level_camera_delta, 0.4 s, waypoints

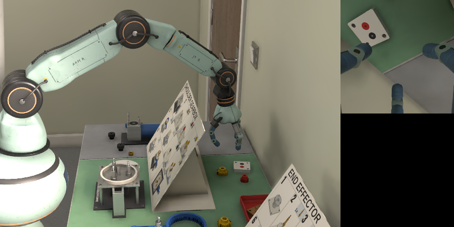R 213 797 1583, 16 99 4, -44 3 90, 75, tips 0 -46 146, 39 23 147, -39 23 147. Base. Camera 878, 0 40 92, 100 0 0

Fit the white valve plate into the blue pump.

R514491475516597502501t500500500i500499500m501500500 B500500500
